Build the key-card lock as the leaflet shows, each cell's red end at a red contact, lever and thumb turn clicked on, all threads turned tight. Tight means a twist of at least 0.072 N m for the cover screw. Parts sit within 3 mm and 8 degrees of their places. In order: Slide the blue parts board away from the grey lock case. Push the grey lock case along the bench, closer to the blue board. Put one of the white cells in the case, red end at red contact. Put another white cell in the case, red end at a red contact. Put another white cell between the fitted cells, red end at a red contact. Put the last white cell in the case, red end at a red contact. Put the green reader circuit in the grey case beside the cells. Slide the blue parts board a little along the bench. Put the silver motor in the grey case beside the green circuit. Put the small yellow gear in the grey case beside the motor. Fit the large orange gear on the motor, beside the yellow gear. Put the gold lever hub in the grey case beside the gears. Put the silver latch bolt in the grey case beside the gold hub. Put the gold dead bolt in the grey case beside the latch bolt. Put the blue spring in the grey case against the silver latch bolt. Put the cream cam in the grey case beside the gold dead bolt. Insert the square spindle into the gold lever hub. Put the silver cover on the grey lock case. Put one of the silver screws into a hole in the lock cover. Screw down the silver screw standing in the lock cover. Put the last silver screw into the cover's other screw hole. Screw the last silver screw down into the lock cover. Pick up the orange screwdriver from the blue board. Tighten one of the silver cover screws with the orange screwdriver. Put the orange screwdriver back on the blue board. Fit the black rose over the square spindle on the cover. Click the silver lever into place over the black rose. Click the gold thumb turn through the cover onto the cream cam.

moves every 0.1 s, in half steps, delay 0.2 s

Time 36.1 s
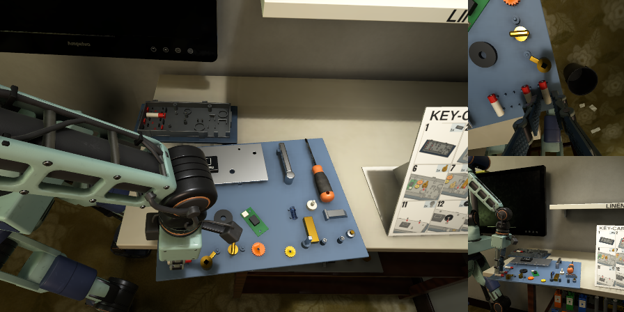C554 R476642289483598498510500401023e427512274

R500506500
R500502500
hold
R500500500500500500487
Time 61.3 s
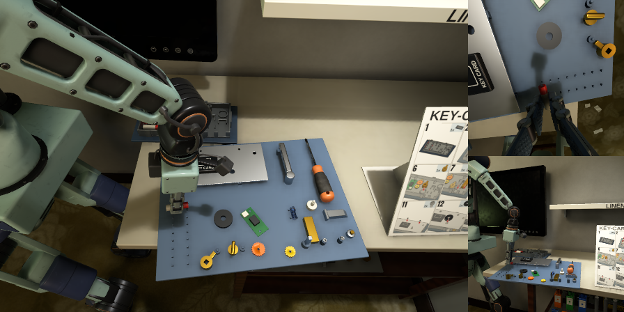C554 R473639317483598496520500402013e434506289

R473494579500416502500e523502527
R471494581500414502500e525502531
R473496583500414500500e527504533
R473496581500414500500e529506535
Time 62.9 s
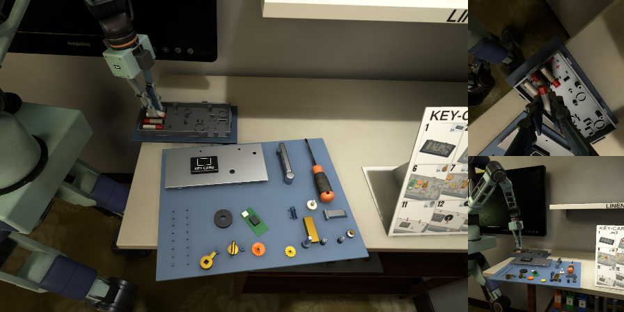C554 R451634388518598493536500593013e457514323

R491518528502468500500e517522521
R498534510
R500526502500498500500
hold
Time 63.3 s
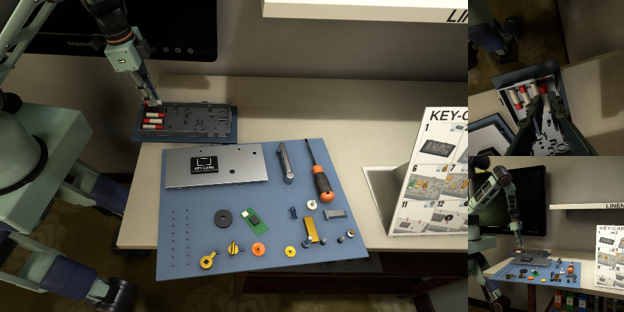C554 R448637397519598500502500600013e461519330

hold
hold
R504506500
R508512500
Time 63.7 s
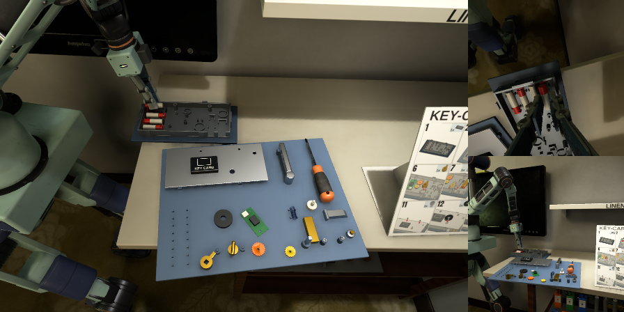C554 R448639397519598499502500600013e462520332

R506508502
R502504502
R500506500
R498508500
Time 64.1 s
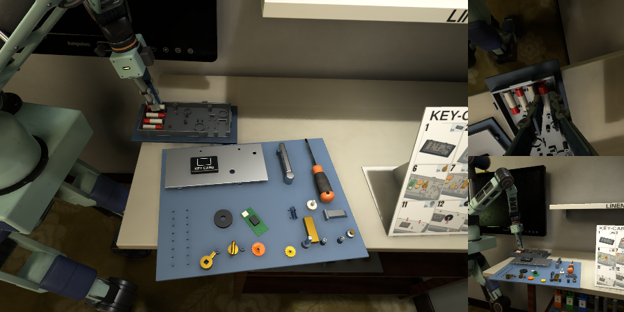C554 R449641398519598499502500600013e463521332

R498508500
R500506500
hold
hold
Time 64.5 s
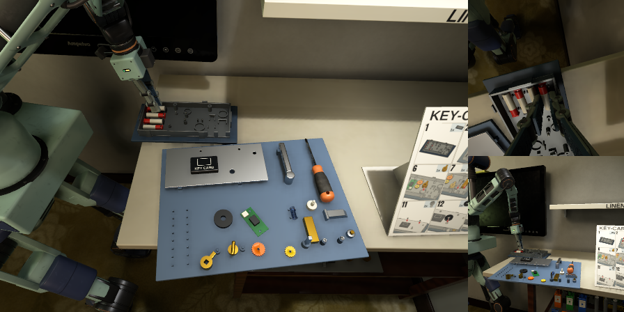C554 R449642398519598499502500600013e463522333

R500502500500500500510
R500502500500500500505
hold
hold
hold
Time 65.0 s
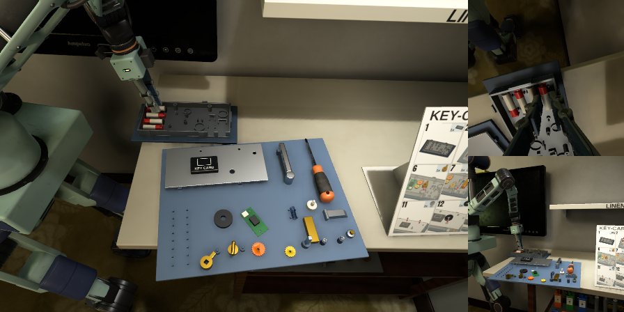C554 R449642398519598499502500600018e463522333

hold
R502494500500500504500
R500486500500500510500
R500486502501500520500
R500492504503500528500
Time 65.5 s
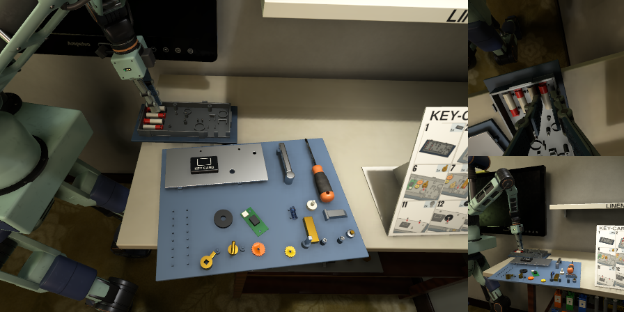C554 R449641398517599499502501600018e464522332

R502496504501500522500
R500498502502500510500
hold
R500500498500500500500
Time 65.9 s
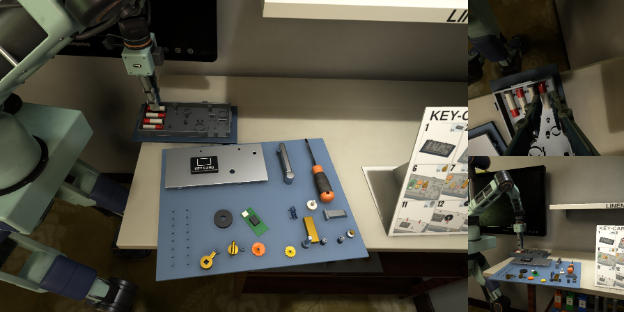C554 R449640398501600500502500600019e468527324

hold
R500500500500500500482
hold
hold
hold
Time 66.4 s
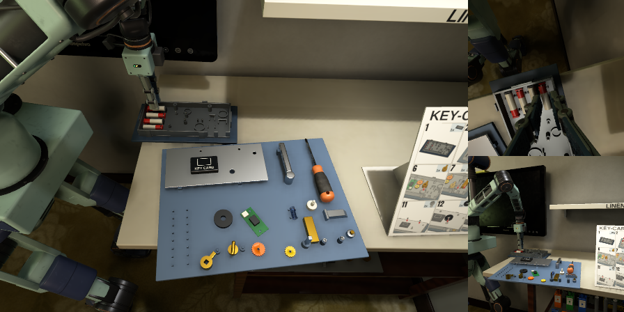C554 R448640398500600500502500600018e468527324

hold
hold
R500502500
R500506500
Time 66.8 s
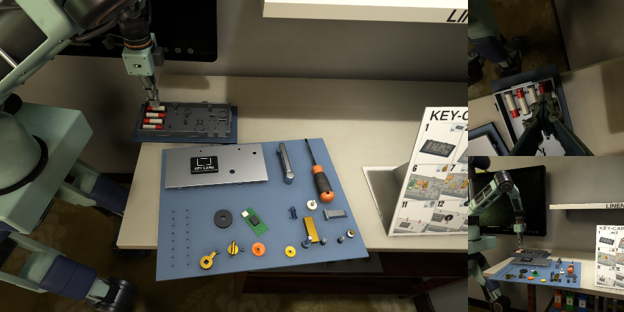C554 R448640398500600500502500600000e468527324

R500512500
R500520500
R500524500
R500528498e512520508
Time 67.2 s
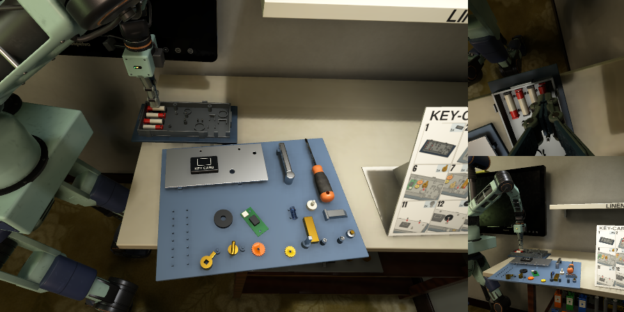C554 R449641398500600500502500600000e468528324

R500528496
R500530496
R500532496
hold
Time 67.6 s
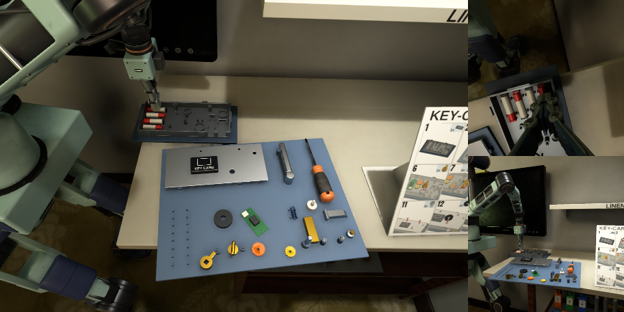C554 R449643399501600501501499600000e469530325

hold
R500514496
R500492496
R502450494498502502500
R504412492500508502525e472462459
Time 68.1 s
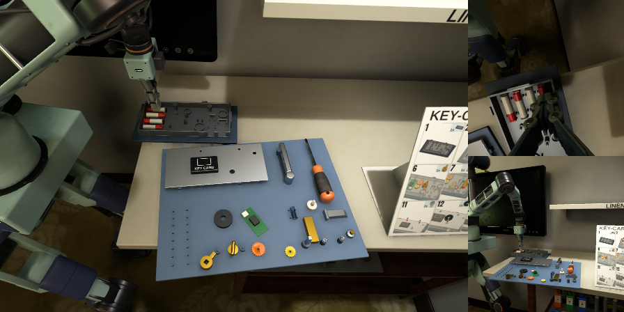C554 R449643398501600501501499600000e469529325

R517418481500528500500e466458449
R532444463500550500500e464460446
R542476448500572502500e462464444
R551496436500586502500e458468448
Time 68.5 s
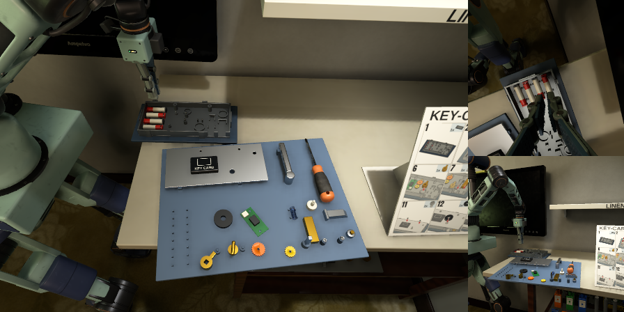C554 R451627395501600501516499599014e463522317

R555504432498590500500e456470456
R555506432498592500500e455470464
R555506432500592500500e457470470
R555506432498590500500e459472478
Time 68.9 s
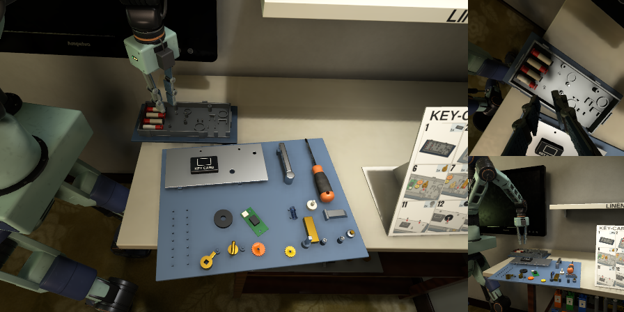C554 R462626381500600500573500568025e454515305

R555506432498590500500e463476486
R555506434500590500500e466480489
R555504432500590500500e472482493
R555506432498592500500e476484499
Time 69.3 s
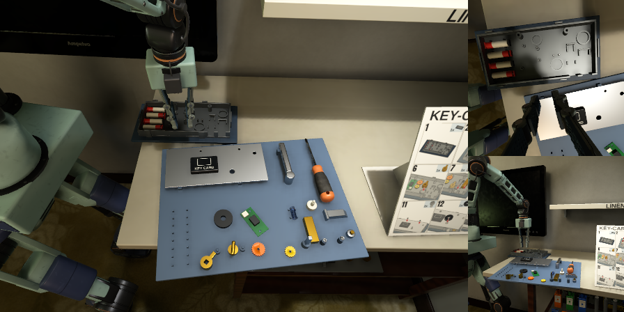C554 R474628366500600500600500505025e445509300

R555506432498592500500e484488501
R555506432498592500500e488492500
R557504432500592500500
R555506434500590500500
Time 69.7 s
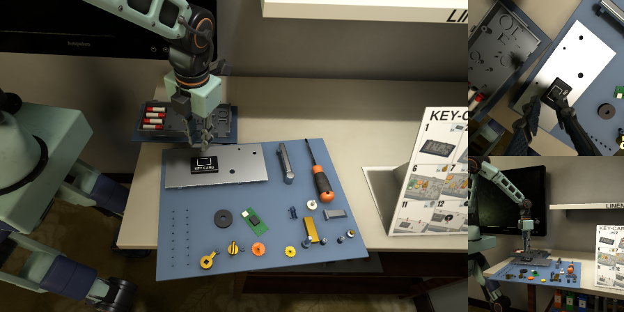C554 R486629351499600500579500438025e440506298

R555506432498590500500
R555506432498590500500e508504500
R555504432498590500500e510508496
R555506432500592500500e514510497
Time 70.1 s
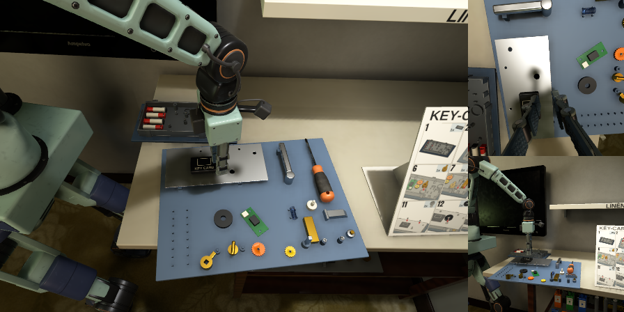C554 R498630336499600500520500402025e440506298

R555506434500592498500e516512499
R553506434498588498500e518514499
R546504442498578500500
R538506452500566500500
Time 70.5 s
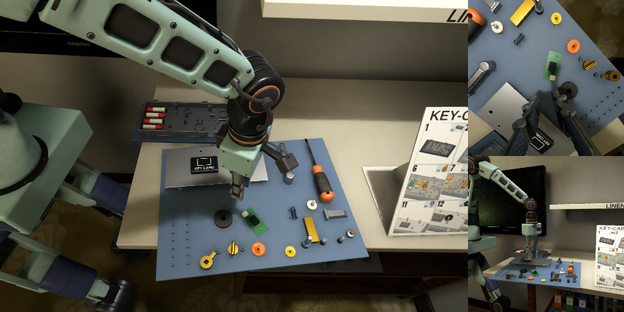C554 R510631320499600501452500412025e443509297

R523518469500542500500
R511530486498518498500
R504522496498506498500
hold
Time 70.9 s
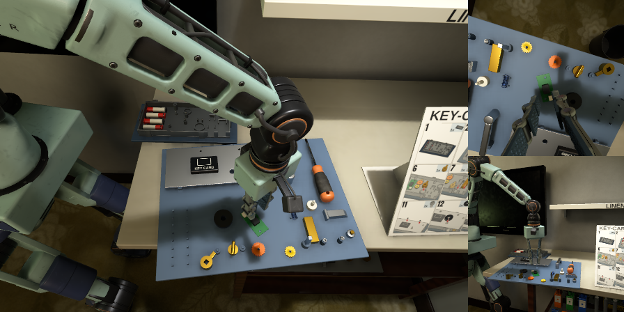C554 R517634311499600501420499439025e448512297

hold
hold
R500514500
R498530498
R498540498
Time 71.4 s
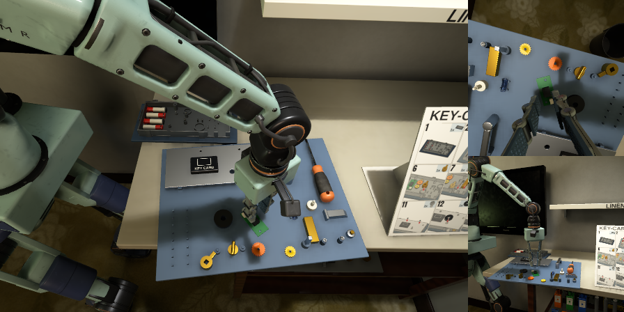C554 R517636311499600500420500441025e449513297

R498540498498500500500
R500530498
R502516500
R500508500
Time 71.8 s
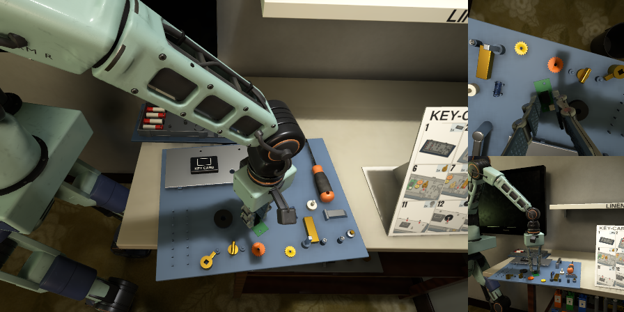C554 R517644311499600500420499440025e453516297

R500502500
hold
R500500500500500500487
R500500500
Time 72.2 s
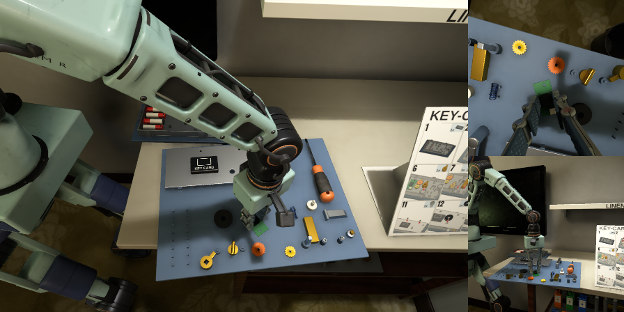C554 R517646311499600499420499440025e454518297

hold
hold
hold
R500500500500500500496
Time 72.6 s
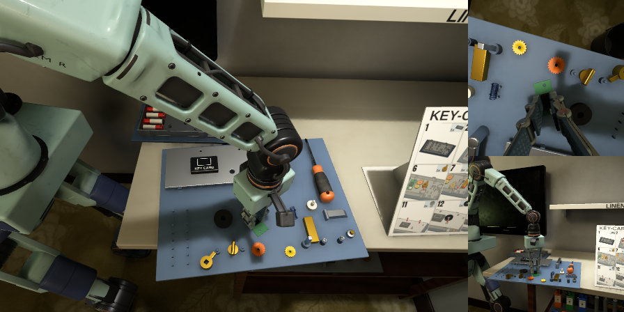C554 R517646311499600499420499440015e454518297

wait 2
R500472500
R498448504500498500500e474476499
R485456519500482500500
R470478541500462500500
R453488568500440500500
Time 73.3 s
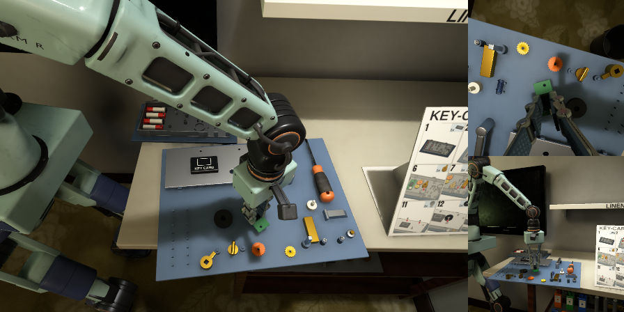C554 R517639312500600499421499438015e451515297

R438492590500420502500
R430492599500410502500e483480515
R428492601500408502500e485484515
R428492599500410502500e489488518
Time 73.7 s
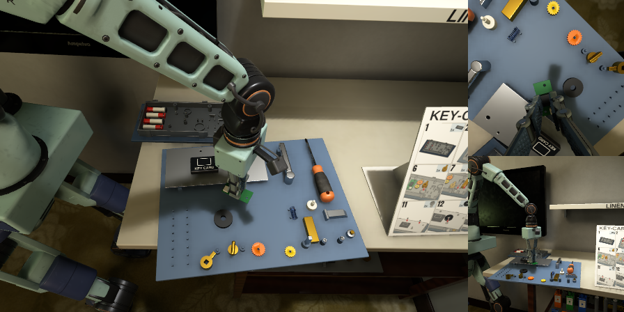C554 R505636328500600499462499408015e446509300

R428492601500410502500e495492518
R428492601502410502500
R428494601502408502500
R428494601500408502500
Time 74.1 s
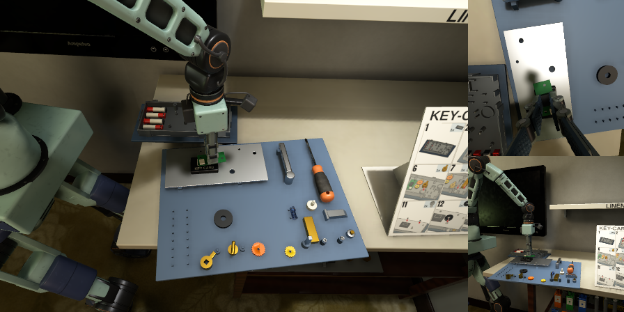C554 R490634350500600498530498405015e443506305

R428492601500408502500e523510529
R430492599500410502500e529516529
R432494595500414500500e531518533
R443496582502426500500
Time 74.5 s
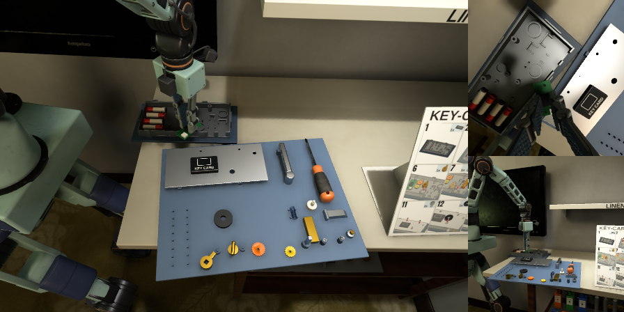C554 R474633373501600498585498448015e446506311

R455502562502444502500
R475522535502468502500
R490538512500488500500
R498528502
